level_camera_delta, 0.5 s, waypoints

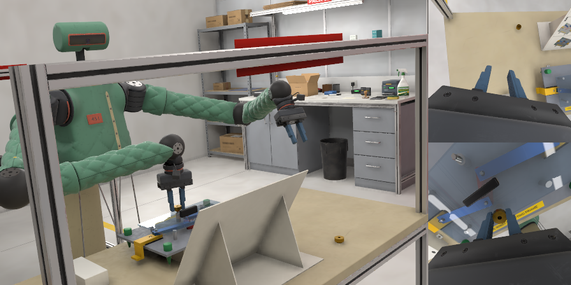R -166 504 1562, 0 100 0, -92 0 -40, 27. L 290 342 1750, 24 84 -49, -90 0 -43, 36. Base. Camera 616, -1 18 98, 100 8 0

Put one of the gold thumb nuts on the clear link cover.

R500500501500602500473 L500500500 B500500500
